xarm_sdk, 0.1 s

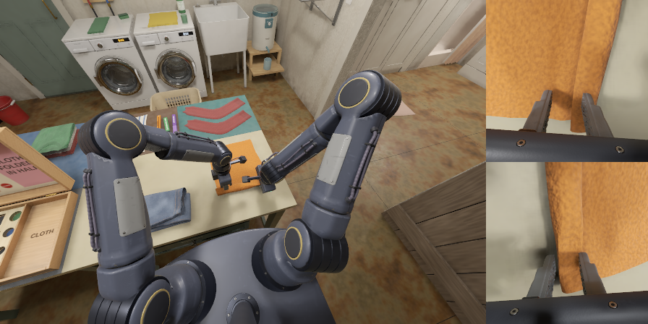R 377 -203 845, 32 1 -95, 95 0 32, 28. L 414 -44 850, 0 1 -100, -100 0 0, 36. Base. Head -16 56. Camera 42 -21 1556, 54 -16 -83, -28 -96 0
right.set_servo_cartesian([376.9, -202.8, 844.9, 161.1, -0.4, 90.1])
right.set_gripper_position(220)
left.set_servo_cartesian([414.0, -43.8, 849.5, -179.9, 0.3, -89.8])
left.set_gripper_position(281)
base.move(0.0, 0.0, 0.0)
head.move(-16.2, 55.6)

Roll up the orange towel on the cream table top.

right.set_servo_cartesian([376.7, -202.9, 842.1, 161.1, -0.4, 90.1])
base.move(0.0, 0.2, 0.0)
